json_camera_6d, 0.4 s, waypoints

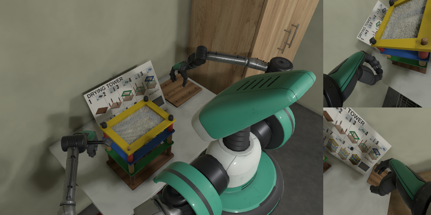R 87 -129 1353, 1 73 69, -71 -48 51, 46, tips 15 16 125, 24 77 125, 6 77 125, -10 41 66, -22 39 60. L -270 172 1060, -3 70 71, 5 71 -70, 13, tips 15 -32 124, 24 -61 126, 6 -60 125, -10 -42 56, -22 -42 51. Base. Camera 1139, 2 -70 -71
{"right": {"position": [0.087, -0.129, 1.353], "rotation": [-0.700, 0.495, -0.515, -0.714, -0.478, 0.512], "gripper": 0.046, "thumb": [0.015, 0.016, 0.125], "index": [0.024, 0.077, 0.125], "middle": [0.006, 0.077, 0.125], "ring": [-0.010, 0.041, 0.066], "little": [-0.022, 0.039, 0.060]}, "left": {"position": [-0.270, 0.172, 1.060], "rotation": [0.998, -0.019, 0.058, 0.054, 0.715, -0.697], "gripper": 0.013, "thumb": [0.015, -0.032, 0.124], "index": [0.024, -0.061, 0.126], "middle": [0.006, -0.060, 0.125], "ring": [-0.010, -0.042, 0.056], "little": [-0.022, -0.042, 0.051]}, "base": [0.000, 0.000, 0.000]}

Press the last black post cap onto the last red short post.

{"right": {"position": [0.087, -0.129, 1.353], "rotation": [-0.700, 0.495, -0.515, -0.714, -0.478, 0.512], "gripper": 0.046, "thumb": [0.015, 0.016, 0.124], "index": [0.024, 0.077, 0.125], "middle": [0.006, 0.077, 0.125], "ring": [-0.010, 0.041, 0.066], "little": [-0.022, 0.039, 0.059]}, "left": {"position": [-0.216, 0.125, 1.007], "rotation": [0.993, 0.099, -0.063, -0.114, 0.707, -0.698], "gripper": 0.000, "thumb": [0.017, -0.046, 0.120], "index": [0.022, -0.052, 0.123], "middle": [0.006, -0.055, 0.123], "ring": [-0.010, -0.042, 0.056], "little": [-0.021, -0.041, 0.051]}, "base": [0.000, 0.000, 0.000]}
